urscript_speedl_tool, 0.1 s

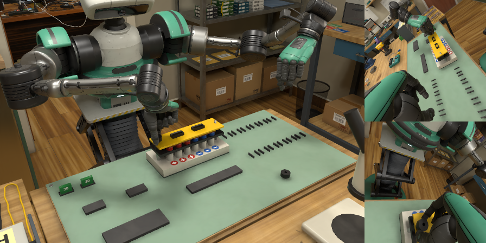R -78 485 796, 0 100 0, 12 0 99, 11, tips 15 28 125, 15 64 126, 6 43 74, -9 40 65, -22 39 59. L 290 412 951, 1 100 0, 75 -1 66, 11, tips 15 -29 124, 16 -65 126, 6 -43 74, -10 -40 66, -22 -39 60. Base. Camera 1475, -1 49 87, 100 3 0

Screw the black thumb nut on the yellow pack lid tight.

speedl(in_tool([-0.003, 0.005, -0.003, 0.00, 0.00, 0.86]), a=5) # right
rq_move(255) # right
set_thumb([0.000, 0.053, -0.022]) # right
set_index([0.010, -0.056, -0.020]) # right
set_middle([0.001, -0.001, -0.032]) # right
set_ring([0.000, 0.001, -0.023]) # right
set_little([0.000, 0.000, -0.020]) # right
speedl(in_tool([0.000, 0.000, 0.000, 0.00, 0.00, 0.00]), a=5) # left
rq_move(226) # left
set_thumb([0.000, 0.000, 0.000]) # left
set_index([0.000, 0.000, 0.000]) # left
set_middle([0.000, 0.000, 0.000]) # left
set_ring([0.000, 0.000, 0.000]) # left
set_little([0.000, 0.000, 0.000]) # left
set_base([0.000, 0.000, 0.00])
